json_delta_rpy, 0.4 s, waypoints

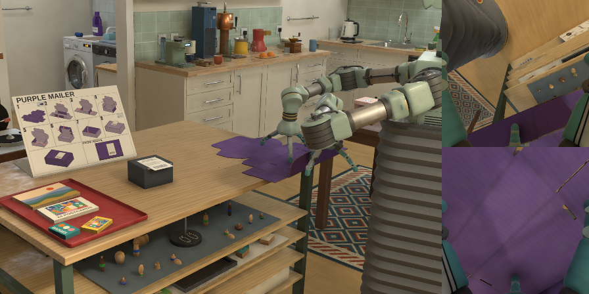R 580 -91 896, 7 -10 -99, -100 4 -7, 142, tips 0 -108 127, 95 55 129, -97 57 127. L 364 134 929, -1 0 -100, 30 95 0, 142, tips 0 109 127, 94 -54 130, -91 -53 133. Base. Camera -51 1967 1587, 39 -87 -30, -91 -42 3

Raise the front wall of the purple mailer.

{"right": {"position": {"x": -2.2, "y": -0.7, "z": -13.7}, "rotation": {"roll": -4.8, "pitch": -1.6, "yaw": -0.3}, "thumb": {"thumb_x": 0.0, "thumb_y": -0.8, "thumb_z": -0.7}, "index": {"index_x": -0.2, "index_y": 0.2, "index_z": 0.3}, "middle": {"middle_x": 6.0, "middle_y": -6.1, "middle_z": 6.0}}, "left": {"position": {"x": 28.6, "y": -19.9, "z": 5.3}, "rotation": {"roll": 1.9, "pitch": 1.6, "yaw": 7.7}, "thumb": {"thumb_x": 0.0, "thumb_y": 1.2, "thumb_z": -0.3}, "index": {"index_x": 0.9, "index_y": -0.5, "index_z": -0.9}, "middle": {"middle_x": -12.0, "middle_y": -4.1, "middle_z": -11.2}}}
